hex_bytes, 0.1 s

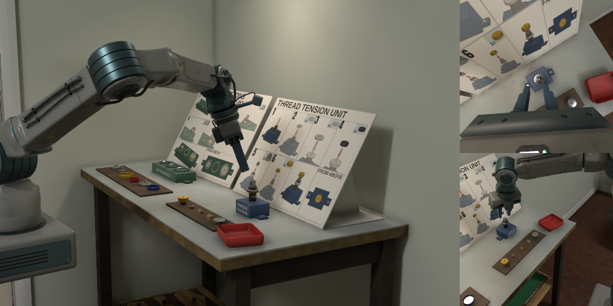R 35 343 1626, 34 94 3, 5 2 -100, 27. Camera 469, 0 19 98, 100 0 0

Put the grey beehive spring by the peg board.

833818821801809802C17
